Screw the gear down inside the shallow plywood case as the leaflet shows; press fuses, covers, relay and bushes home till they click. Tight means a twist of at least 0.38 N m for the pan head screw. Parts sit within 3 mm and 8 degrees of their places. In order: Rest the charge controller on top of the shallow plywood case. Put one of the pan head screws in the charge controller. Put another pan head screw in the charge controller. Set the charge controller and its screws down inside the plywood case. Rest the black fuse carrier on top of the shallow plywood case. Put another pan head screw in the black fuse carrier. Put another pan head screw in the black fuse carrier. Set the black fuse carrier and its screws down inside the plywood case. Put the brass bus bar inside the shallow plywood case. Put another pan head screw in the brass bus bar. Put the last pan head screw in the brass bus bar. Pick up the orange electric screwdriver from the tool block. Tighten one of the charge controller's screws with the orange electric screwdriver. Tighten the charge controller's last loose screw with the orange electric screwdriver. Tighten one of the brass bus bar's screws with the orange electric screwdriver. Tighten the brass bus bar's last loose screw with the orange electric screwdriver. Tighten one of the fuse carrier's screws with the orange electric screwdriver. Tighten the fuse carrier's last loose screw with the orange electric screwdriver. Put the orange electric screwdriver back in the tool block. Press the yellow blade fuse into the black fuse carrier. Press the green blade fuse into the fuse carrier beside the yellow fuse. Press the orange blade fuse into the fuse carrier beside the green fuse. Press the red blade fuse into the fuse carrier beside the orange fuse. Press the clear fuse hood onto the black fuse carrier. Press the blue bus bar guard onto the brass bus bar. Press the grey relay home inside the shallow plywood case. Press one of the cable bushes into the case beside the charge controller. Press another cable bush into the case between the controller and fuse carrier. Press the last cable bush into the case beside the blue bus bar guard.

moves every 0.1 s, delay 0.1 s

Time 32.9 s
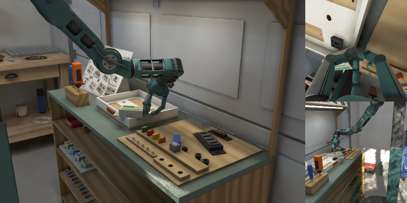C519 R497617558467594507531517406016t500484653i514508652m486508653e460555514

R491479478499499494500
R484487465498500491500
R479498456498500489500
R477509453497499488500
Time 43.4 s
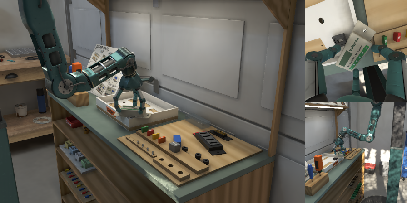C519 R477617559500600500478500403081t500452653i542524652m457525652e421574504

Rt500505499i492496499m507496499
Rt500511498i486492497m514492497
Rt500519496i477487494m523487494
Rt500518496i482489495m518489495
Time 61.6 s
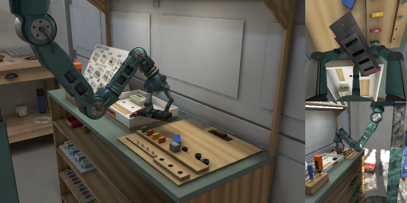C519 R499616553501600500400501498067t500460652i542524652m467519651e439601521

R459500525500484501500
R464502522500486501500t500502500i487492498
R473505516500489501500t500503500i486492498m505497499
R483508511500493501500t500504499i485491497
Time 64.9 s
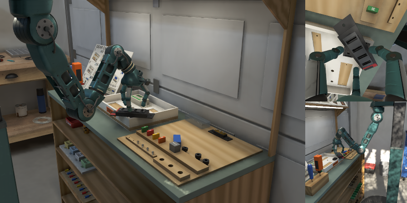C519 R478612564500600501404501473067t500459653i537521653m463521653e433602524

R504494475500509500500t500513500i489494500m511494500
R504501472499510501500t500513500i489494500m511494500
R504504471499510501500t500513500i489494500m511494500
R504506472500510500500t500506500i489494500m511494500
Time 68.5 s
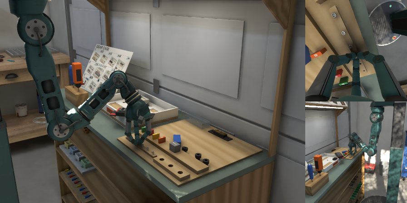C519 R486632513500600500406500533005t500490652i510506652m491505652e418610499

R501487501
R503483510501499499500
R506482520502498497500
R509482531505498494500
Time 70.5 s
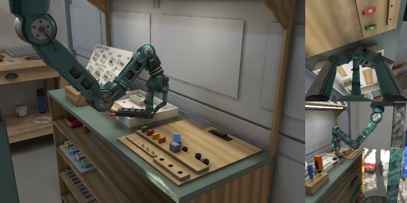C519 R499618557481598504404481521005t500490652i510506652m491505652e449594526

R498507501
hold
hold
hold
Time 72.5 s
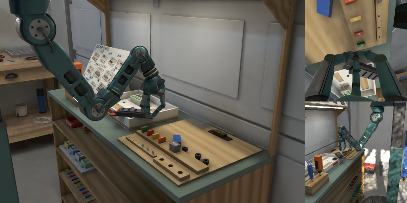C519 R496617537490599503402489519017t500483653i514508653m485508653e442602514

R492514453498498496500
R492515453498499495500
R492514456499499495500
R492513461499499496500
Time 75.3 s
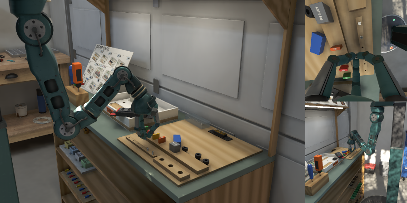C519 R494623516507600498400507506005t500489652i510506652m491505652e425609501

R499480551499485493500
R493482552499485494500
R487483552499485495500
R482485551499484495500
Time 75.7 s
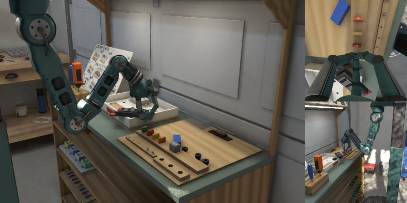C519 R492615539516599498403516484005t500489652i510506652m491505652e428608509

R478486549499484495500
R473488547499485496500
R468490544499485497500
R463492540499485497500
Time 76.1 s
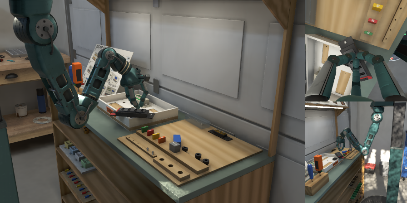C519 R481610559523597501410522461005t500489652i510506652m491505652e425606517

R458496535498484497500
R455502528497485498500
R457511514495487499500
R463517500493490501500
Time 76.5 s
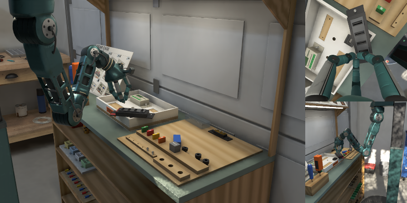C519 R462610571527596501422522442005t500489652i510506652m491505652e417607518

R476518491493494502500
R488515489495497502500
R496509492497499501500
hold
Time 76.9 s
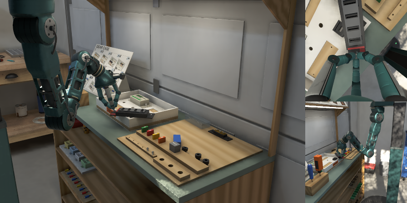C519 R455616567526597495425516435005t500489652i510506652m491505652e414609513

hold
hold
R501504500
R502507500
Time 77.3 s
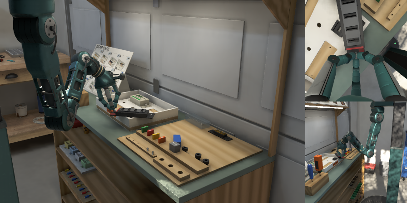C519 R455617567525597494425516435005t500489652i510506652m491505652e414609512

R503507500
R502506500
R501504500
hold
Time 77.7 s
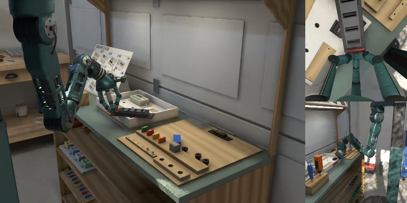C519 R456620567525597494425516436005t500489652i510506652m491505652e413609511

hold
Rt500503499i496497498m504498498
Rt500501499i499499499m501499499
Rt500499500i501500500m499500500
Rt500499500i501501500m499501500
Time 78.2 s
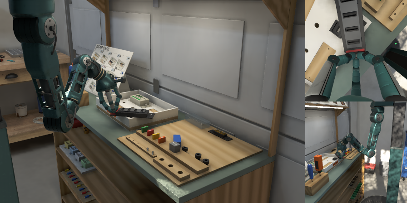C519 R456620567525597495425516436006t500489652i510506652m490506652e413609511

Rt500498500i502501500m498501500
Rt500498500m498501500
Rt500498500
Ri501501500
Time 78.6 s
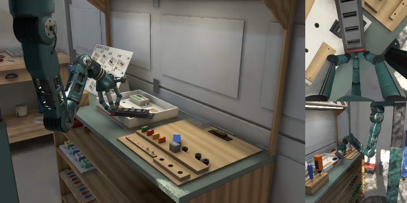C519 R456620567525597495425516436010t500487652i512507652m488507652e413609511

Rt500497500i502501500m498501500
R499498500t500491500i507504500m493504500
R499495500t500485500i511507500m488507500
R498493501t500482500i515509500m485509500
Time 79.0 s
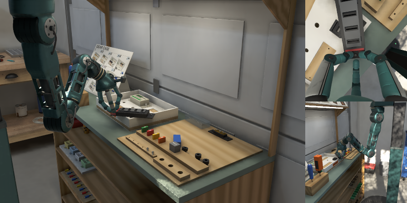C519 R456619567525597495425516435025t500478652i518510652m482510652e414609511

R498493501t500481500i516509500m484509500
R500492500500501501500t500482500i516509500m484509500
R503492500t500483500i516509500m483510500
R507493499500503502500t500484500i517510500m483510500
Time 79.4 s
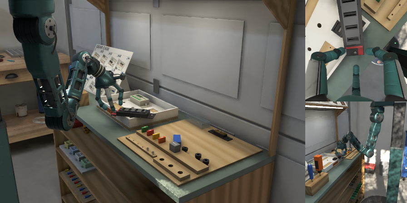C519 R456615567525597494425516436070t500455652i536521653m463521652e415609514

R510494499501504503500t500489500
R511495499501505504500
R513496499501506504500
R514496499501507504500
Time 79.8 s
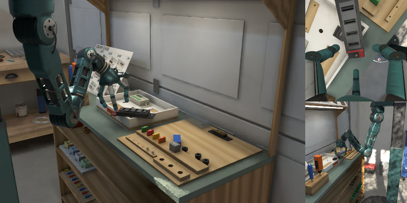C519 R461613567519598494419512442095t500444652i548528653m452528652e418607518

R515496499501507504500
R516496499502507504500
R516497499502507504500
R515498498502507504500
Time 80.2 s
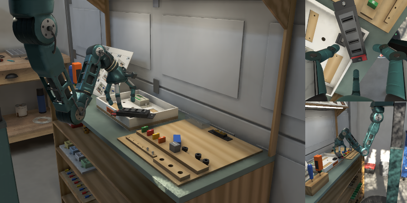C519 R467612566512599495413508451095t500444652i549528653m452528652e424605522

R514498499502507504500
R513498499502506504500
R512499499502506503500
R511500499501505503500
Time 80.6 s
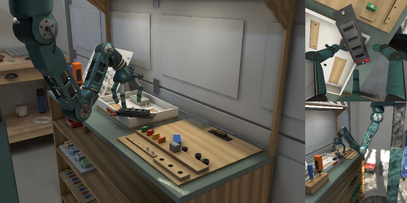C519 R473611566506600497408504460095t500444652i549528653m452528652e428603524

R510500499501505503500
R509500499502504502500
R508501499502504502500
R507502499501503502500
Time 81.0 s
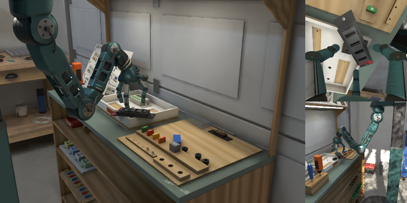C519 R476612566501600499406501466095t500444652i549528653m452528652e432602525

R506502499501503501500
R504503500
R502503500500501501500
hold
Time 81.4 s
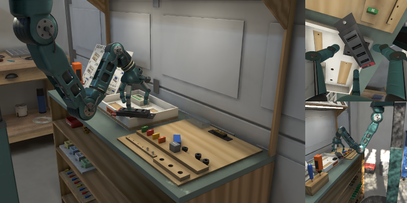C519 R478613565500600500405500469095t500444652i549528653m452528652e432602524

hold
R502510500500502499500
R503519499500503499500t500503500i498499500m503499500
R502520499t500509500i493496500m507496500
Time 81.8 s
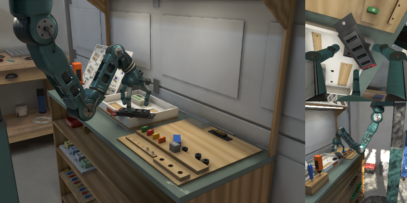C519 R479617565500600499404500471095t500445652i548528653m452528652e431603522

R501514500501501500500t500512500i490494500m511494500
R500508500t500510500i490494500m510495500
Rt500504500i494497500
Rt500508499i488493498m511494498
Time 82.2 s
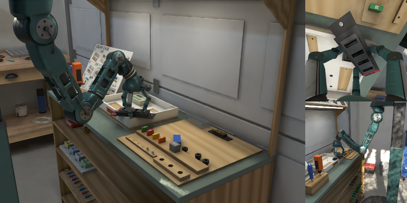C519 R479621565500600500404500472075t500455652i541524653m461523653e430604520

Rt500514497i481489495m518490495
Ri480488495
Rm514492496
Rt500506498i482490496m508495498
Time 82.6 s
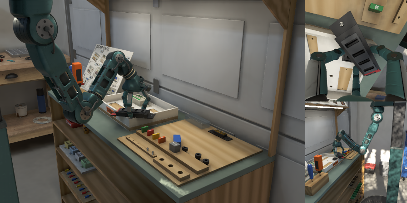C519 R479621565500600500404500472065t500462651i542524652m468518651e430604520

Rt500501500i487492498m503498500
Rt500498500i490494498m500500501
Rt500497501i492496499m498501501
R500499500t500496500i494496499m497502500
R500491500t500499500i491495499m500500499
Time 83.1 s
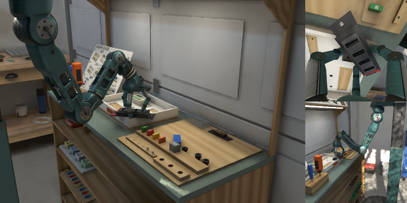C519 R479621565500600500404500472069t500459652i542525652m467519652e430604520

R500483503500502500500t500505499i486492497m506497498
R498482516500508500500t500511498i480489496m513493497
R494488530500514500500i479488495
R490496541500519500500t500510498m512493497
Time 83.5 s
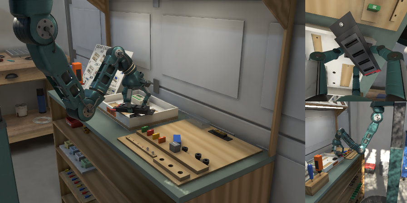C519 R479615570500600501402500480067t500461651i542524652m467519651e432601528

R487503545500522500500t500505499i483490497m508495498
R484507546500522500500t500502499i487492498m504498499
R482508544500521500500t500499500i490494499m501500500
R480510542500521500500t500497500i493496499m498501500
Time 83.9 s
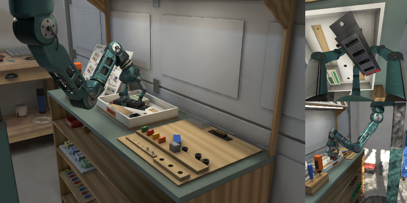C519 R473617589500600500401500512067t500461651i542524652m467519651e430593542

R480511540500520499500t500499500i491495499m501500500
R481511535501517499500t500503500i486492498m505497499
R483511529501514500500t500509498i481489496m511493497
R486511521501511500500t500510498i479488495m512493496
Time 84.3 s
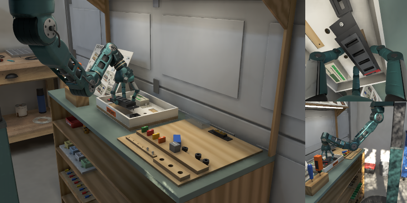C519 R464622605501600500408501539068t500459652i542524653m467519651e427585554

R491508513501507500500t500508498i481489496m510494497
R495505506t500504499i484491497m507496498
R499501502500501501500t500501500i488493498m503498500
Rt500499500i490494498m501500500
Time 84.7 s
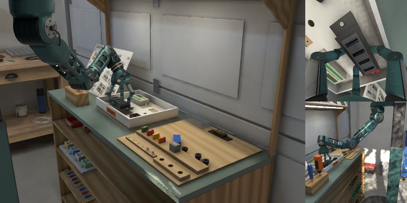C519 R461625610501600501411501547066t500461651i542524653m468519651e427582556

Rt500498500i491495498m499500500
Ri491495499
Rt500502500i488493498m503498499
R499500499t500507498i482490496m509495497
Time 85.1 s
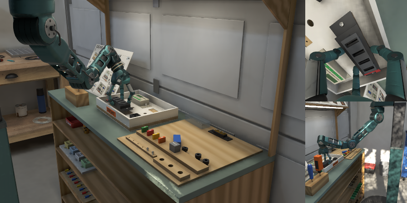C519 R461625610500600500412500547069t500459651i542524652m466519651e427582557

Rt500510498i479488495m512493496
Rt500508498i480488495m511494497
Ri481489496m509495498
Rt500504499i483490497m507496499
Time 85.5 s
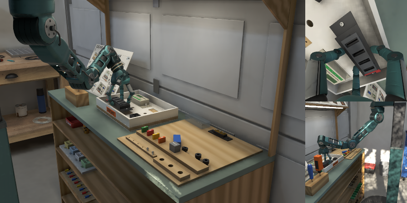C519 R461625610500600500412500547066t500461651i542524652m468518651e427582556

Rt500502500i486492498m504498500
R500502500500500499500t500501500i488493498m502499500
R500508500500500498500t500499500i489494498m501499499
R500511499i490494499m501500500
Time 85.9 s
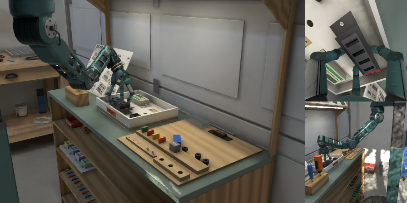C519 R461626610501600500412501547067t500461651i542524652m467519651e426583556

R500510500
R500508500t500504499i485492497m506497498
R500506500t500507499i482489496m510495497
R500503500
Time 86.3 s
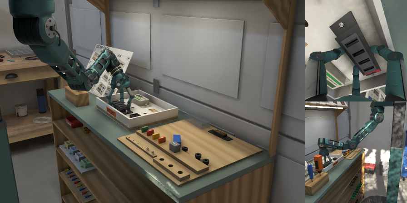C519 R461630610502600500412502547067t500460651i542524652m467519651e426583555

R500501500m508495498
Rt500503499i485491497m506497499
Rt500501500i488493498m503498500
Rt500499500i490494499m501500500
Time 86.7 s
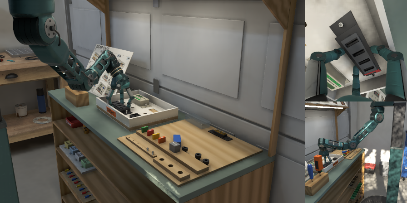C519 R461631610502600500412502547067t500461651i542524652m467519651e426583556

Rt500499500i491495499m499500500
Rt500494501i496498500m495503501
Rt500489501i502501500m489506501
Rt500489501i504502500m488507501
R500501500500500499500t500492500m490506500
